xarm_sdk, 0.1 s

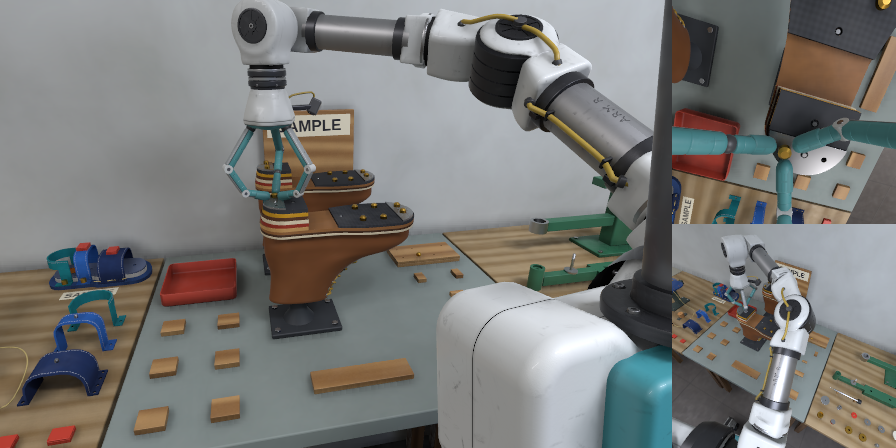R 624 105 225, 0 0 -100, -93 37 0, 17, tips 0 -14 167, 13 8 168, -12 8 168. Base. Camera -76 247 485, 87 -32 -38, -34 -94 0
arm.set_servo_cartesian([624.2, 104.9, 224.9, 179.9, -0.1, -111.7])
arm.set_gripper_position(81)
arm.move_thumb(0.0, -14.4, 166.8)
arm.move_index(13.1, 7.7, 167.6)
arm.move_middle(-12.4, 7.6, 167.8)
base.move(0.0, 0.0, 0.0)

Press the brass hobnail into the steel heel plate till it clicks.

arm.set_servo_cartesian([624.4, 104.9, 227.9, 179.9, -0.1, -111.7])
arm.set_gripper_position(83)
arm.move_thumb(0.0, -15.0, 167.8)
arm.move_index(13.6, 7.7, 167.6)
arm.move_middle(-13.0, 7.6, 167.7)
base.move(0.0, 0.2, 0.0)
